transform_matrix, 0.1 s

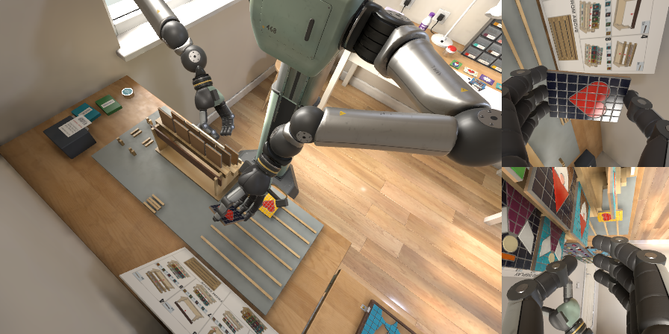R 396 -30 1093, 28 69 -67, -96 26 -14, 17, tips 0 -18 145, 23 17 146, 0 16 146, -23 16 147. L 595 178 1131, 70 -9 -71, 68 -22 70, 83, tips 0 52 145, 23 -48 147, 0 -48 147, -23 -49 147. Base. Camera 776 296 1742, -45 -23 -86, -60 79 11
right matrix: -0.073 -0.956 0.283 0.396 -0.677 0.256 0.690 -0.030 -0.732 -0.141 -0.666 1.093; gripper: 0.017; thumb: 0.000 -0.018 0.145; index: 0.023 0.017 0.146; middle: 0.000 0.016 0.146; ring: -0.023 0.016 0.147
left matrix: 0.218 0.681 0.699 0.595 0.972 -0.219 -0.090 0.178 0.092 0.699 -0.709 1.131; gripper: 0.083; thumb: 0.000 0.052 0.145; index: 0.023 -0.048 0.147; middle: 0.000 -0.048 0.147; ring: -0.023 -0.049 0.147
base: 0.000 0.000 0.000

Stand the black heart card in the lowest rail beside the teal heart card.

right matrix: -0.144 -0.972 0.185 0.431 -0.649 0.234 0.724 -0.016 -0.747 -0.016 -0.665 1.130; thumb: 0.000 -0.019 0.145; index: 0.023 0.016 0.146
left matrix: 0.237 0.599 0.765 0.604 0.965 -0.236 -0.115 0.151 0.112 0.765 -0.634 1.158; gripper: 0.068; thumb: 0.000 0.019 0.141; index: 0.023 -0.030 0.146; middle: 0.000 -0.031 0.146; ring: -0.023 -0.031 0.146
